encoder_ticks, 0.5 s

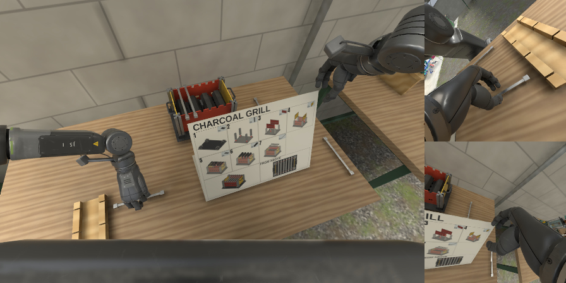R joints 113 71 -108 123 66 -69 62, 440 -299 1103, 0 0 -100, 100 -9 0, 40, tips 15 19 124, 24 75 126, 6 74 125, -10 40 66, -22 39 60. L joints 73 54 -116 105 -75 69 59, 235 255 814, 0 0 -100, 96 29 0, 18, tips 15 -30 124, 24 -63 125, 6 -63 125, -10 -40 66, -21 -39 60. Torso joints 380. Base. Head 0 58. Camera 60 0 1457, 53 0 -85, 0 -100 0
3331,2855,815,3448,2795,1258,2758,40,15,19,124,24,75,126,6,74,125,-10,40,66,-22,39,60,2873,2658,724,3242,1192,2831,2721,18,15,-30,124,24,-63,125,6,-63,125,-10,-40,66,-21,-39,60,380,0,0,2048,2049,2709

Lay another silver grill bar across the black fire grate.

3331,2854,815,3448,2795,1258,2758,40,15,19,124,24,75,126,6,74,125,-10,40,65,-21,39,60,2847,2639,723,3207,1188,2815,2706,1,15,-39,124,24,-53,126,6,-53,125,-10,-40,66,-21,-39,60,380,0,0,2048,2049,2708
